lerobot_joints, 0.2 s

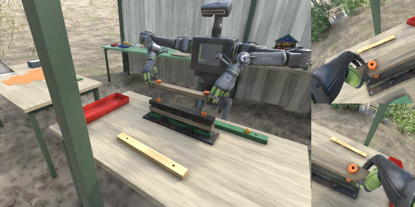R joints 109 58 -109 113 73 -50 70, 512 -184 1026, -1 30 -95, 100 0 -1, 38, tips 14 17 124, 17 70 125, 4 70 125, -10 42 57, -22 41 51. L joints 99 60 -96 114 71 -55 66, 510 188 1026, 0 -31 -95, -100 1 0, 38, tips 13 -19 124, 22 -72 125, -2 -72 125, -10 -42 56, -22 -41 51. Torso joints 427. Base. Camera 1331 424 1399, -72 -52 -45, -59 81 0
{"right_j1.pos": 109.1, "right_j2.pos": 58.0, "right_j3.pos": -109.3, "right_j4.pos": 113.3, "right_j5.pos": 72.7, "right_j6.pos": -50.4, "right_j7.pos": 69.6, "right_grip.pos": 39, "right_thumb_x.pos": 13.6, "right_thumb_y.pos": 17.5, "right_thumb_z.pos": 124.4, "right_index_x.pos": 16.9, "right_index_y.pos": 70.3, "right_index_z.pos": 125.1, "right_middle_x.pos": 3.7, "right_middle_y.pos": 70.4, "right_middle_z.pos": 125.3, "right_ring_x.pos": -9.8, "right_ring_y.pos": 41.6, "right_ring_z.pos": 56.6, "right_little_x.pos": -21.6, "right_little_y.pos": 40.9, "right_little_z.pos": 51.1, "left_j1.pos": 98.6, "left_j2.pos": 60.4, "left_j3.pos": -96.2, "left_j4.pos": 113.9, "left_j5.pos": 70.6, "left_j6.pos": -55.5, "left_j7.pos": 66.4, "left_grip.pos": 39, "left_thumb_x.pos": 13.1, "left_thumb_y.pos": -19.0, "left_thumb_z.pos": 124.2, "left_index_x.pos": 21.6, "left_index_y.pos": -71.9, "left_index_z.pos": 125.1, "left_middle_x.pos": -1.9, "left_middle_y.pos": -71.7, "left_middle_z.pos": 124.9, "left_ring_x.pos": -10.4, "left_ring_y.pos": -41.8, "left_ring_z.pos": 56.5, "left_little_x.pos": -21.8, "left_little_y.pos": -41.5, "left_little_z.pos": 51.2, "t1.pos": 427.2, "forward.pos": 0.0, "left.pos": 0.0, "turn_left.pos": 0.0}

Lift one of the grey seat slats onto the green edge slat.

{"right_j1.pos": 111.0, "right_j2.pos": 58.0, "right_j3.pos": -108.1, "right_j4.pos": 115.0, "right_j5.pos": 73.8, "right_j6.pos": -53.3, "right_j7.pos": 71.0, "right_grip.pos": 24, "right_thumb_x.pos": 22.4, "right_thumb_y.pos": 74.2, "right_thumb_z.pos": 96.2, "right_index_x.pos": 20.0, "right_index_y.pos": 38.4, "right_index_z.pos": 112.5, "right_middle_x.pos": 5.1, "right_middle_y.pos": 40.7, "right_middle_z.pos": 111.0, "right_ring_x.pos": -10.6, "right_ring_y.pos": 42.3, "right_ring_z.pos": 56.1, "right_little_x.pos": -21.2, "right_little_y.pos": 40.8, "right_little_z.pos": 51.0, "left_j1.pos": 100.4, "left_j2.pos": 62.3, "left_j3.pos": -94.9, "left_j4.pos": 115.2, "left_j5.pos": 72.9, "left_j6.pos": -57.8, "left_j7.pos": 65.4, "left_grip.pos": 24, "left_thumb_x.pos": 21.1, "left_thumb_y.pos": -75.0, "left_thumb_z.pos": 95.2, "left_index_x.pos": 20.2, "left_index_y.pos": -42.2, "left_index_z.pos": 114.2, "left_middle_x.pos": 5.1, "left_middle_y.pos": -41.7, "left_middle_z.pos": 110.9, "left_ring_x.pos": -10.2, "left_ring_y.pos": -43.7, "left_ring_z.pos": 55.6, "left_little_x.pos": -21.2, "left_little_y.pos": -40.7, "left_little_z.pos": 51.9, "t1.pos": 427.2, "forward.pos": -0.1, "left.pos": 0.0, "turn_left.pos": 0.0}
